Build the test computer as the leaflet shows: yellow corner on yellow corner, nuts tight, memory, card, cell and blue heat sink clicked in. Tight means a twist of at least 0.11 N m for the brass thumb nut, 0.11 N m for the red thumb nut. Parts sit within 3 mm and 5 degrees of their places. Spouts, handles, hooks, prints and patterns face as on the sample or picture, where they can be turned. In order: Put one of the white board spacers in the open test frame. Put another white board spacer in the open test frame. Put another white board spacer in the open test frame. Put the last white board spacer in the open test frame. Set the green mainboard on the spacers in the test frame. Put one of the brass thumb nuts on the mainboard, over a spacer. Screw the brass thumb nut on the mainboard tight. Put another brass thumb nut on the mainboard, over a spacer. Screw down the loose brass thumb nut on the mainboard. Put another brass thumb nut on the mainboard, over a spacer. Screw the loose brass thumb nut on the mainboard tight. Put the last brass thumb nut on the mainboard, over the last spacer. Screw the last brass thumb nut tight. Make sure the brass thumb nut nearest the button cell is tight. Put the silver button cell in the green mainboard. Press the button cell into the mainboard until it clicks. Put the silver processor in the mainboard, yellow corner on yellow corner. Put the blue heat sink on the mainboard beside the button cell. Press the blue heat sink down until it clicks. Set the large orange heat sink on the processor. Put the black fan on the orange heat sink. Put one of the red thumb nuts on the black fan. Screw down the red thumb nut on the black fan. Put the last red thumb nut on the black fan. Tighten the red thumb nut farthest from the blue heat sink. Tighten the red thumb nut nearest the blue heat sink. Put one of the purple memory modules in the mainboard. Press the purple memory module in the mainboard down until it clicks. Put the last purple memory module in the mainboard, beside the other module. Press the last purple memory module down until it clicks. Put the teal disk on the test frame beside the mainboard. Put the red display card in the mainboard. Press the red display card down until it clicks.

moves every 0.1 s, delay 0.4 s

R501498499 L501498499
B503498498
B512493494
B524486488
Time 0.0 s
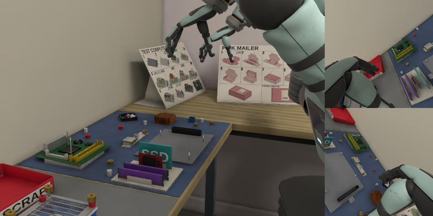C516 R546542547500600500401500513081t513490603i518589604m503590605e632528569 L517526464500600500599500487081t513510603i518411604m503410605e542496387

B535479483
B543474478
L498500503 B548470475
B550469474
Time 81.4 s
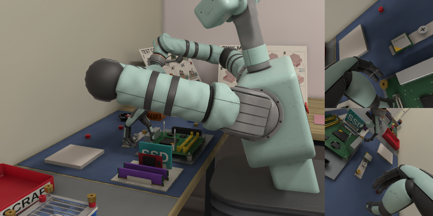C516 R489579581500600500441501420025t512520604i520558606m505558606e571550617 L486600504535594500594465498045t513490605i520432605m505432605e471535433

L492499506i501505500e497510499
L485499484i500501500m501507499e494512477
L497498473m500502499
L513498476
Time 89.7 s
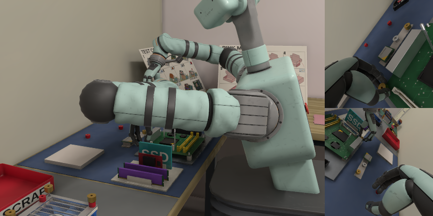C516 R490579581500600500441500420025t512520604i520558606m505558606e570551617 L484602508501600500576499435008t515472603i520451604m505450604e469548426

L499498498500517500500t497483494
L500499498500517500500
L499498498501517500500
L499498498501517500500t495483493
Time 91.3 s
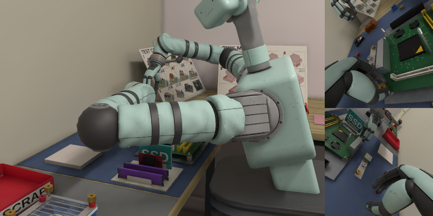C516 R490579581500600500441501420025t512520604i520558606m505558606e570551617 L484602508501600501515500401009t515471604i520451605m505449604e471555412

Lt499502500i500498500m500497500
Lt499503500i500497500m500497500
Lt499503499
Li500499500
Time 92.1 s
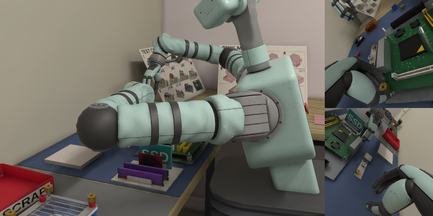C516 R489579581500600500441501420025t512520604i520558606m505558606e570551618 L483602508501600501515500401019t515477604i520446605m505445604e471555412

L501499499499481500500
L502499499499464500500
L502498499500456500500
L501498500500455500500
L501498500500455501500
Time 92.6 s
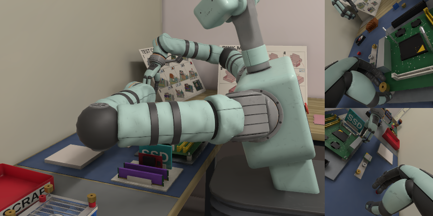C516 R489579581500600500441501420025t512520604i520558606m505558606e570551618 L483602508501600500528499404021t513478604i520444605m505444605e470554413

L501498499499458501500
L501498499499474501500
L500498499500491501500
hold
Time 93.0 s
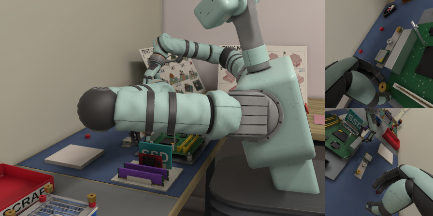C516 R490579581500600500441501420025t512520604i520558606m505558606e570551618 L483602508501600501582499443021t513478604i520444605m505443605e469546428

L501499498
Lt500497500i500502500m500503500
Lt500495500i500504500m500505500
Lt500495500m500505500
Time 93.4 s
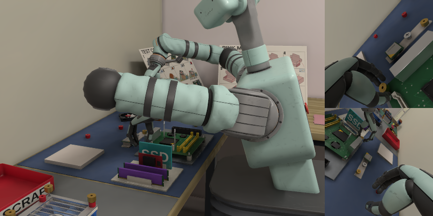C516 R490579581500600500441501420025t512520604i520558606m505558606e570551617 L483602508500600501593500463021t513478604i520444605m505443605e470541435

Lt500495500i500504500m500505500
Lt500501500i500504500m500504500
Lt500499499i500501500m500501499
Lt500489497i499503499m500505498
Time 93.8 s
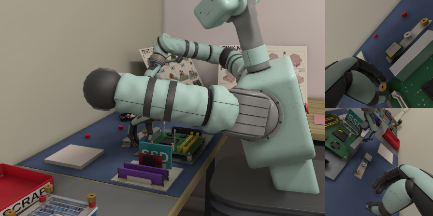C516 R490579581500600500441501420025t512520604i520558606m505558606e570551617 L483602508500600500593500463015t513475605i520447605m505447605e470541435

Lt502479492i498507497m500508495
Lt502474489i498510496m500512494
hold
Li498510496
hold
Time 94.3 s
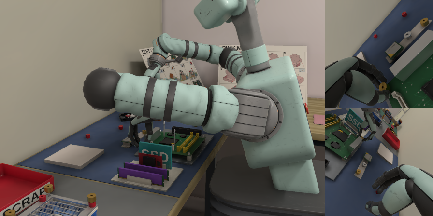C516 R490579581500600500441501420025t512520604i520558606m505558606e570551618 L483602508501600500593500463011t513473604i520450605m505450605e470541435

hold
L500498499500506500500
L500498499500513500500
L500498498500515500500
L500498499500516500500t500478491i499509497m498511495
L500498499500516500500t499476490
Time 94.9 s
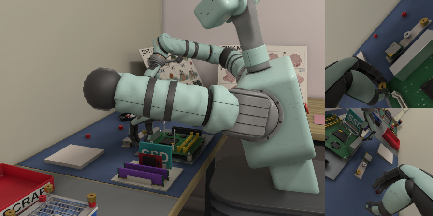C516 R490579581500600500441500420025t512520604i520558606m505558606e570551617 L484602508500600500592500460009t514472604i519450604m506450605e470542434

L500498499501516500500
L500499499501515500500i499511496
L500499499500515500500
L500499499500516500500
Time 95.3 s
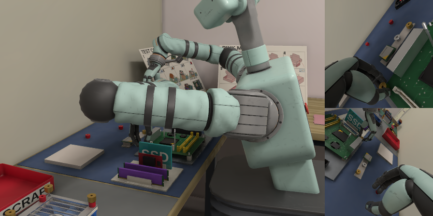C516 R490579581500600500441501420025t512520604i520558606m505558606e570551618 L483602508500600500579499439009t516472604i519449605m505451605e469547427

L499499499500516500500t496477490i498509496
L499498499500515500500
L499498499501515500500
L499498499501516500500
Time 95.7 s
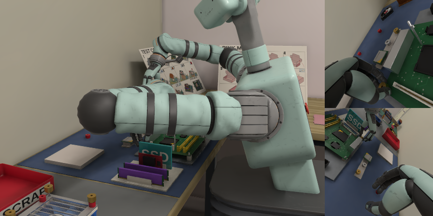C516 R490579581500600500441501420025t512520604i520558606m505558606e570551618 L484602508500600500560500420007t517470604i521451605m504451605e469551420

L499498499500516500500t494478490m501510495
L499499499500516500500
L499499499500514500500
L499498499501509500500
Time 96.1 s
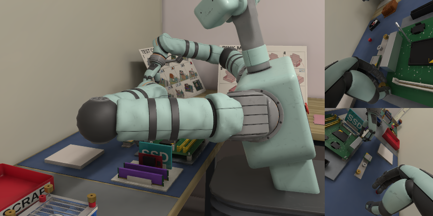C516 R490579581500600500441501420025t512520604i520558606m505558606e570551618 L484602507501600500543500409007t517470604i521451604m504451605e470554415

hold
hold
L501498500
Lt498483493i498508497m500507496
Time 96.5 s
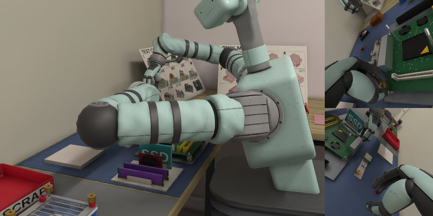C516 R489579581500600500441501420025t512520604i520558606m505558606e570551618 L483602507501600500524500403008t513470604i521449604m505451605e471555412

Lt499494498i499503499m500502499
Lt500501500i500499500m500499500
Lt500501500i500499500
Lt500501500i500498500m500498500
Lt500501500i500497500m500497500
Lt500505500i500495500m500494500
Lt499505500i499496500m500494500
Li499498500
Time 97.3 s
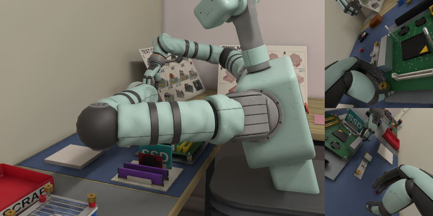C516 R490579581500600500441501420025t512520604i520558606m505558606e570551618 L483602507500600501524501403012t514473604i521447605m505450605e471555412

hold
hold
hold
L501499499500497500500
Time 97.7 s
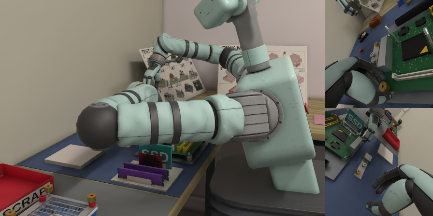C516 R490579581500600500441501420025t512520604i520558606m505558606e570551618 L483602507501600501524501403022t513478604i520443605m505443605e471555412

L501499499499482500500
L501499499499467500500
L501498500500460500500
L501498500500458500500
L501498499500458500500
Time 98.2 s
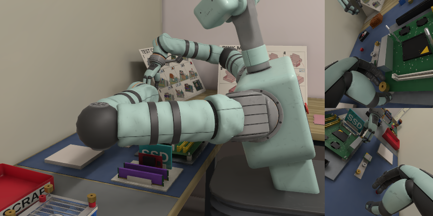C516 R489579581500600500441501420025t512520604i520558606m505558606e570551618 L483603507501600500535500406023t513478604i520443605m505443605e470554414

L501498499500462501500
L501498499499477501500
L501498499499492500500
hold
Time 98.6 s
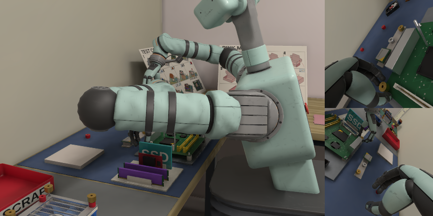C516 R490579581500600500441501420025t512520604i520558606m505558606e570551618 L483602507502600501584499445023t513478604i520443605m505443605e469547428

hold
Lt500497500m500502500
Lt500495500i500506500m500504500
Lt500495500i500509500
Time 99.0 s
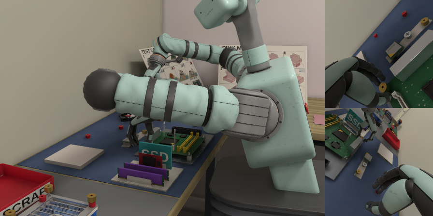C516 R490579581500600500441501420025t512520604i520558606m505558606e570551617 L483602508501600500593499464023t513478604i520443605m505443605e470542435

Lt500496500i500506500m500504500
Lt500498500i500504500m500504500
Lt500501500i499499500m500504500
Lt500496499i499502500m500501500
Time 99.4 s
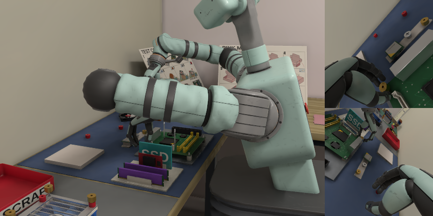C516 R490579581500600500441501420025t512520604i520558606m505558606e570551618 L483602508501600500593499464016t513475604i520447605m505446605e470542435

Lt501486496i498506498m500504498
Lt502477491i498511496m500508496
Lt502482494i498509497m500506497
Li499510497
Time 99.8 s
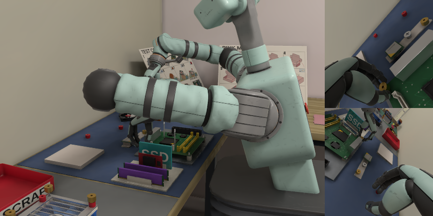C516 R490579581500600500441501420025t512520604i520558606m505558606e570551618 L483602508501600500593499463009t512472604i520449605m505451604e470542435

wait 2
Lt502482493m500506497
Lt503479492i497510496m500507497
L500499499500501500500t502483494i497509497m500506498
L500499499500506500500t503481493i497510496m499507497
L501499499501512500500t503482493m499506497
L501499499501515500500t503479492i498511496m499507497
L500499499500516500500t503477490i498512495m500508496
L500499499500516500500t502476490i498513495
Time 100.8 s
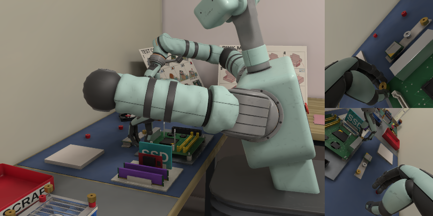C516 R490579581500600500441501420025t512520604i520558606m505558606e570551617 L483602508501600500592499462009t512472604i520450605m505451604e469543434

L501499499500515500500
L501499499501515500500t500476490
L501499499501516500500
L501499500500516500500
